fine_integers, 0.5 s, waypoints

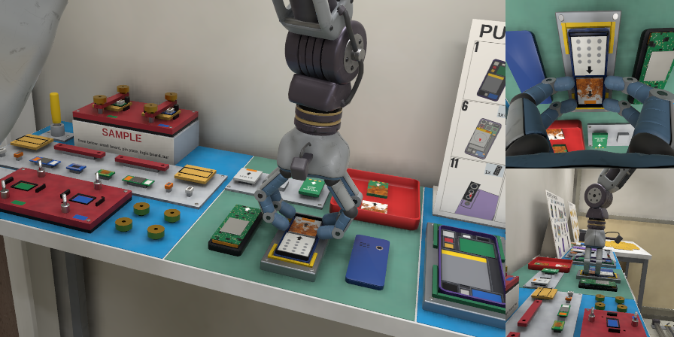R 776 -181 19, 0 0 -100, 0 100 0, 39, tips 19 -27 131, 18 28 131, -18 27 130, -18 -28 130. Camera 141 -288 391, 87 26 -41, 31 -95 6
77608,-18074,1854,65,-31367,25,3889,1873,-2738,13051,1842,2752,13054,-1842,2715,13015,-1842,-2760,13048

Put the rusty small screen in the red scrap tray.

77584,-18066,1542,130,-31391,35,3419,1873,-2238,13051,1842,2452,13043,-1842,2415,13015,-1842,-2452,13036
